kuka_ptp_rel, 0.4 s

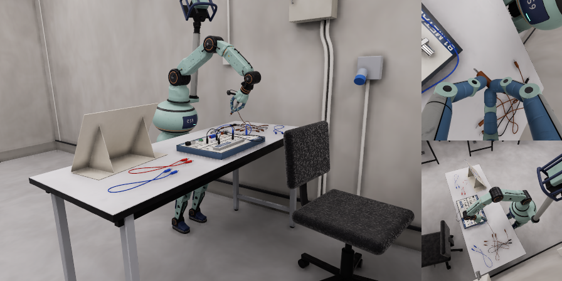R joints 2 45 79 6 88 -119, 423 10 921, -63 13 -77, -28 88 37, 5, tips 0 -17 147, 7 2 143, -7 2 143. Torso joints 277. Base. Camera 1510 -1540 1174, -62 75 -23, 78 63 -3

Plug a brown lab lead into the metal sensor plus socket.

PTP_REL {A1 9.72, A2 7.99, A3 -14.18, A4 9.12, A5 5.51, A6 -28.18}
GRIP(0.0)
